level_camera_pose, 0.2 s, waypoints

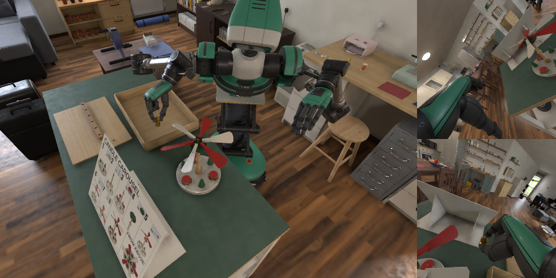R -173 561 605, -3 93 -36, -84 -22 -50, 1, tips 15 36 123, 16 59 125, 7 45 62, -10 43 56, -22 42 51. L 330 524 537, -8 90 -42, 70 35 62, 96, tips 15 12 123, 21 -106 124, 4 -106 125, -13 -107 122, -28 -104 102. Base. Camera 834, 2 74 67, 100 -2 0
R457640401497593464416478450001t500500500i500500500m500500500r500500500l500500500 L583631384492590458570535562096t500500500i500500500m500500500r500500500l500500500 B500500500

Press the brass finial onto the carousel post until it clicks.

R479634395517594469432489428000t504529486i506470485l501499501 L583631384492590458570536562096
